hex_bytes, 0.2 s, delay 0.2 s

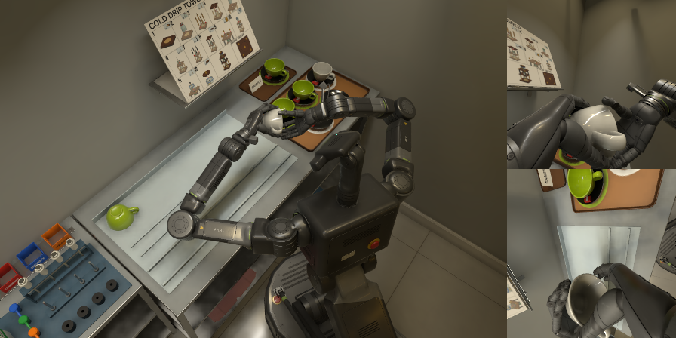R 96 1003 934, -99 -2 -12, -5 96 26, 96, tips 15 -16 121, 21 111 121, 4 111 123, -13 113 119, -28 109 99. L 86 1001 934, 82 45 37, 7 55 -83, 88, tips 15 8 124, 21 -96 126, 4 -92 125, -12 -90 122, -27 -91 109. Base. Camera 1284, 0 81 58, 100 0 0

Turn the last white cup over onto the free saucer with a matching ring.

8008008008008008000007FE83C8128007E18098017E58078017BF8068027D681A8038008038008008003EB800800800800800800800800800800800800800800800800800800
